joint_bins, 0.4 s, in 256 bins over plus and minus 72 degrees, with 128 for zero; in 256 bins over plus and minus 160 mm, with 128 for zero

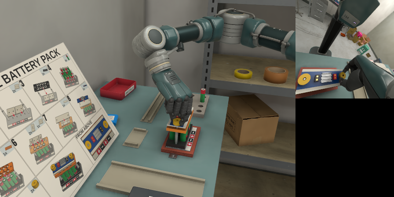R joints 95 33 -94 90 131 -91 -93, 450 -41 104, 0 0 -100, -87 49 0, 8, tips 16 31 124, 15 62 125, 6 45 63, -10 42 56, -22 42 50. Torso joints 627. Base. Camera 289 666 517, 30 -85 -44, -94 -33 0

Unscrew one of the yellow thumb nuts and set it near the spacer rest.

141 107 110 123 121 102 57 0 128 128 128 128 128 128 128 128 128 128 128 128 128 128 128 128 128 128 128
